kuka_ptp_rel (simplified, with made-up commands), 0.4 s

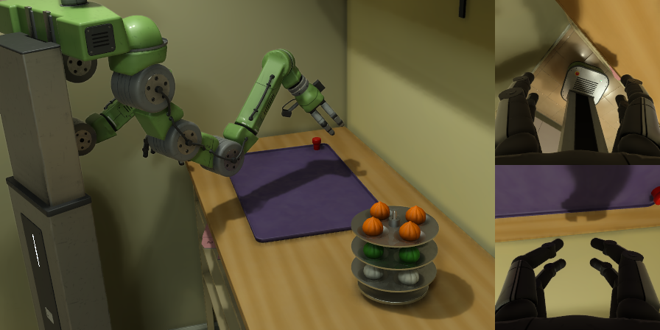R joints -5 26 19 92 118 127 71, 676 -214 1018, 58 -24 -78, 46 88 7, 40, tips 18 -28 147, 18 28 146, -18 28 147, -18 -28 147. L joints -1 -57 88 87 107 162 -144, 344 193 901, 0 0 -100, 31 -95 0, 126, tips 18 74 147, 18 -74 147, -18 -74 147, -18 74 147. Torso joints 676. Base. Camera -632 -1531 1663, 55 74 -38, 78 -62 -6

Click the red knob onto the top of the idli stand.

R: PTP_REL {A1 -5.96, A2 7.67, A3 -6.17, A4 -9.04, A5 9.31, A6 -14.58, A7 5.12}
